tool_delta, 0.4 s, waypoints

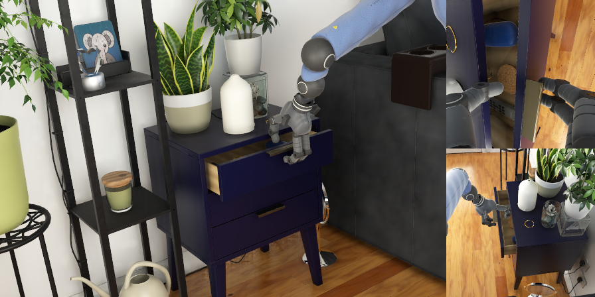R 133 622 1700, -29 85 43, 46 52 -72, 60, tips 0 -42 168, 15 40 169, -15 40 169. Camera 1225, -3 34 94, 100 9 0

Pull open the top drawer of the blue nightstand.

R500519494470499500501t500500500i500500501m500501501
